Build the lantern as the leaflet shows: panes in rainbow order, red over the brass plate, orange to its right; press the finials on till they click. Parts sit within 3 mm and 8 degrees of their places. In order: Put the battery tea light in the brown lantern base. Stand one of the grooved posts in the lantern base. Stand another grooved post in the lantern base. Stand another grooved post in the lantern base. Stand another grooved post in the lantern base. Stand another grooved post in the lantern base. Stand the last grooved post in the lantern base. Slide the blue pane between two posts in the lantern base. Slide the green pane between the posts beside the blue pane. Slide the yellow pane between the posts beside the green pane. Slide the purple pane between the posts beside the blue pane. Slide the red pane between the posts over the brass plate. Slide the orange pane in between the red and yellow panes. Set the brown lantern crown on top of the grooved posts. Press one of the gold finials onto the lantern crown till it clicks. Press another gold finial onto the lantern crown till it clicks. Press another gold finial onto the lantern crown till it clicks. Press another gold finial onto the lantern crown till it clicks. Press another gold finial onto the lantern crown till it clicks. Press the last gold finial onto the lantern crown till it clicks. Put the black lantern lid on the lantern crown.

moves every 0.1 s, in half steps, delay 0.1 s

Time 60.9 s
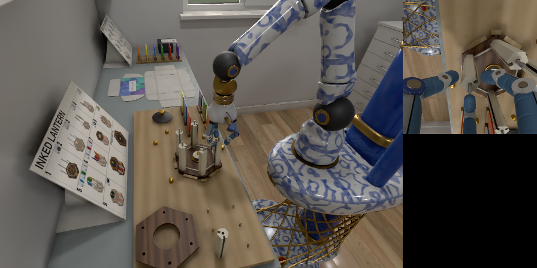C540 R519619394500600499405501530036t500474647i523513647m477513647e586514415

R500462500
R500480500
hold
R501498502
hold
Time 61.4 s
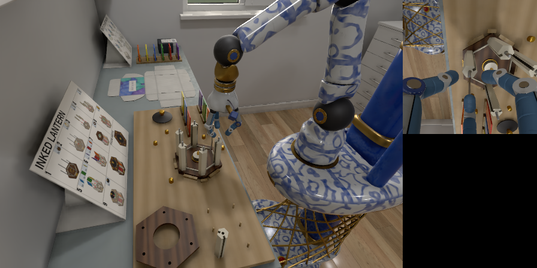C540 R519612394501600499405501530037t500474647i523513647m477513647e589513412

hold
hold
R499498498
R495490494501498502500
R489478485501492506500
R485468476502488510500
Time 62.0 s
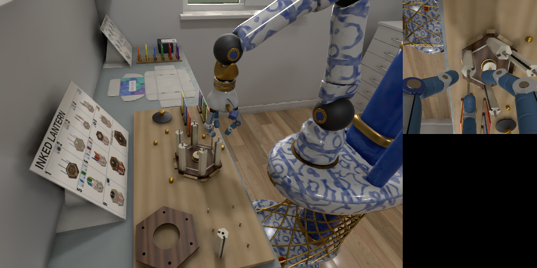C540 R518610393499600500404499528037t500474647i523513647m477513647e590512411

R481458469506486513500e518494472
R479452459507482515500e519494469
R479450450507478515500e519494460
R480450439509474514500e517496452
R482456427510470513500e512498446
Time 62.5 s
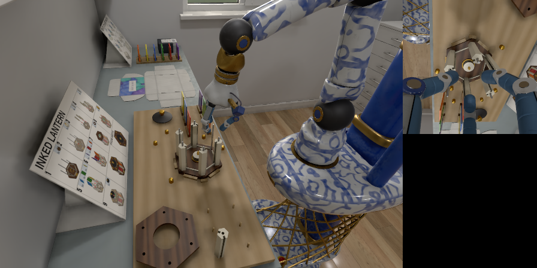C540 R512597381485599505402485509037t500474647i523513647m477513647e595511400

R485464415513468509500
R488478407514466507500e497504437
R493494400512464503500e490506441
R498510402510464498500e482510442
R503524397508462494500e474514444
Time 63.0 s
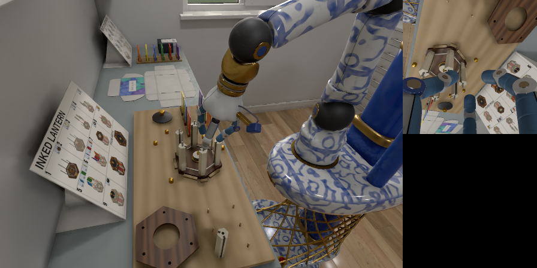C540 R509592356479597511405482475037t500474647i523513647m477513647e593512383

R506534403507464490500e467516452
R510542407503466488500e461518459
R513548414500468485500e457520465
R517546422497470484500e455520475
R519542432494474483500e457518483
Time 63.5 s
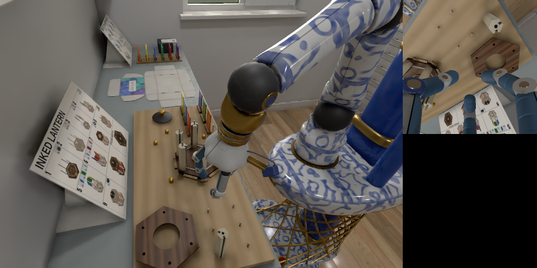C540 R512604331488599509416494446037t500474647i523513647m477513647e582518371

R519536441492478484500e461516487
R517528450491482486500e466514494
R514522463492486488500e472512497
R510514473491490491500e480508500
R508508483495494494500e487504501
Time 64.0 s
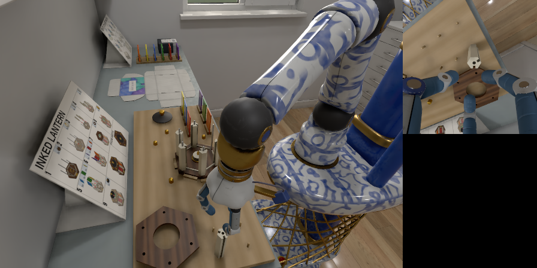C540 R516611319499600502425500434037t500474647i523513647m477513647e574521369

hold
hold
hold
hold
R500516500
R500532500
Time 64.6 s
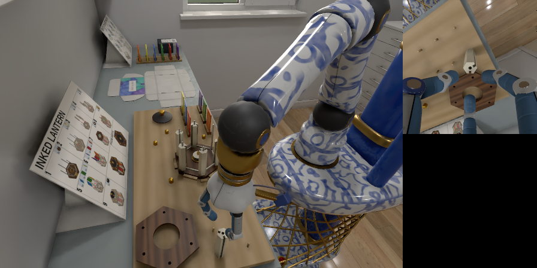C540 R517613318500600501426501433037t500474647i523513647m477513647e573522369

R500538500
R500534500
R500520500
hold
R500500500
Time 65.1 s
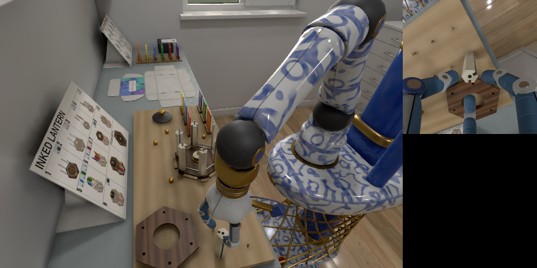C540 R517620318500600501426501433037t500474647i523513647m477513647e571523367

hold
R500502500
R501510502498498501500
R499522503
R498528501
R500530500t500503500i498499500m503499500
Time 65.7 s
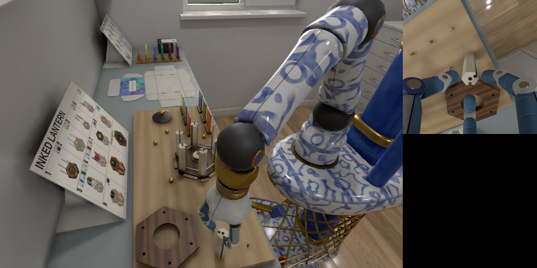C540 R516623318500600500426500432037t500474647i523513647m477513647e570524366

R500526500t500508500i493496500m508496500
R500522500t500511500i490494500m510494500
R500514500t500502499i497498499m503498499
Rt500509496i489493494m512493494
Rt500516491i480489488m520488487
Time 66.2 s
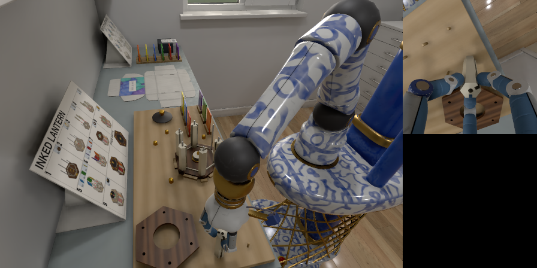C540 R516629318500600500426500432022t500481646i517510646m484509647e568525365

Rt500521489i475486484m525486483
Rm524486484
Ri477486485
R500496500
R500480500
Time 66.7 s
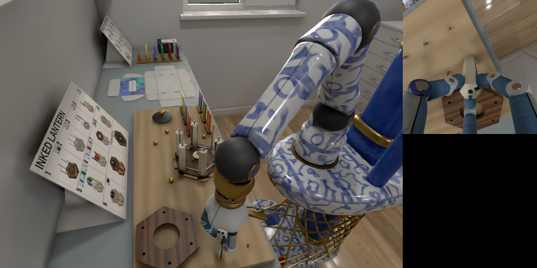C540 R516628318500600500426500432017t500484645i515509645m486508645e568525365

R499460503
R501442511
R500434524
R498444554
R497456583
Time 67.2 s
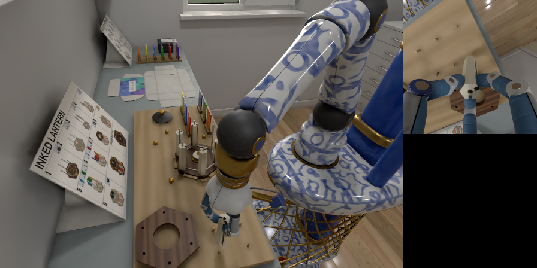C540 R516614324500600500426500432017t500484645i515509645m486508645e574520372

R496460601
R499462611
R498462615
R497462616502498499500
R497462616
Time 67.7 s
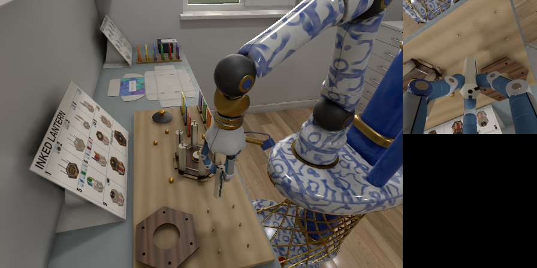C540 R516604353499600499427499432017t500484645i515509645m486508645e585513387

R497462618
R497462616
R497462616
R497462616
R497462616503500501500
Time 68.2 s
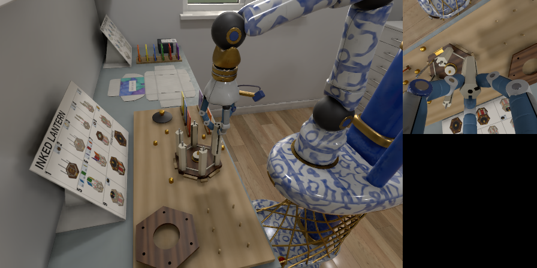C540 R515594384500600499427499432017t500484645i515509645m486508645e593511395

R497462612
R499468606i478486485m523485484
R497484588
R497502565
R499518540
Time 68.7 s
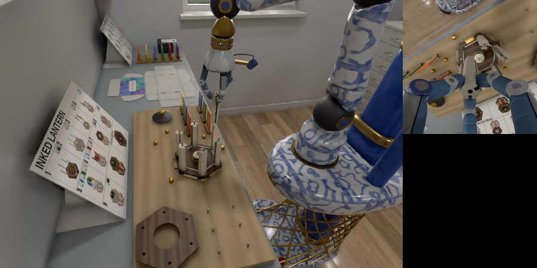C540 R515588409499600499427499432017t500484645i515509645m486508645e594511398

R499530518
R499522507
hold
hold
hold
R499500498
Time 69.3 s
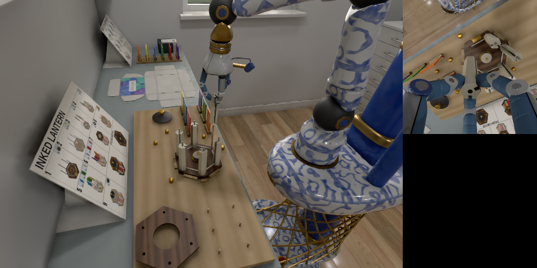C540 R515592411499600500427499432017t500484645i515509645m486508645e593511398

R500504500502498499500
R500510500
R499512498502500499500
R500510500
R500510500
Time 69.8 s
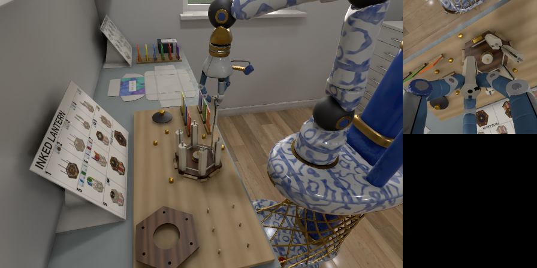C540 R515594411500600501427501431017t500484645i515509645m486508645e592511398

R500512500
R500510500
hold
hold
hold
R500518500
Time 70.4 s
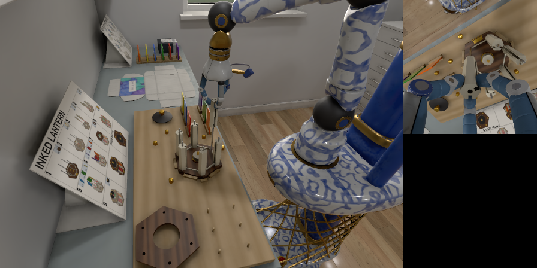C540 R515596411500600501427501431017t500484645i515509645m486508645e592511398

R500542500
R500564500
R500576500
R500580500i479485485m522484484
R500576500
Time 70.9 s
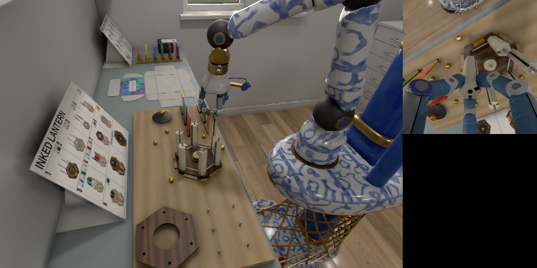C540 R515611411500600501427501431017t500484645i515508645m486508645e585512397

R500560500
R500542500
R500528500
R500520500
R500512500
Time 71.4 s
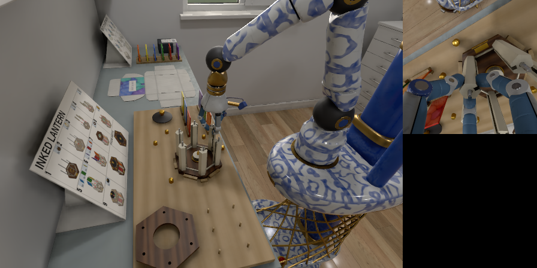C540 R515625411500600501427501431017t500483645i515508645m486508645e579514397

R500504500
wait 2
R500502500t500510495i489492494m512492493
R500504500t500499500i499500500m501500500
Ri501500500m499500500
Rt500499500i501501500m499501500
Rt500499500i501501500m499501500
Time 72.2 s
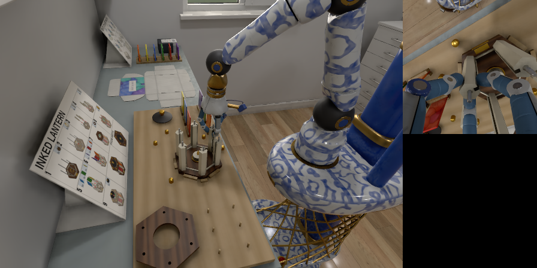C540 R515626411500600501427501431021t500481646i517509645m484509646e578514397

Rt500498500i502501500m498501500
Rt500494500i506503500m494504500
hold
Rt500496501i504502501
R500498500t500498501m498501501
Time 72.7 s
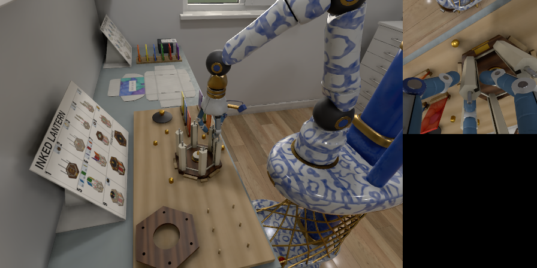C540 R515626411500600501427501431034t500475646i522512646m478513646e578514397

R500482500i501501501
R500462500
R498446505500502500500
R492438512499504498500t500503500i498499500m502499500
R482454533499510498500t500505500i496498500m504497500
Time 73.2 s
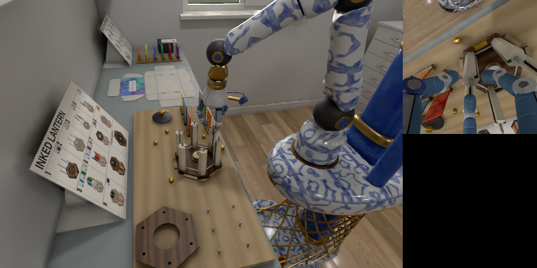C540 R514615412500600501426501432035t500475647i523513647m478513647e583513397

R470478554500516500500i496498500
R458496577500524500500t500505498i494497498m506496498
R449502594499530498500t500501500i499499500m501500500e427526510
R442506604500532500500i499500500
R441506605502534499500
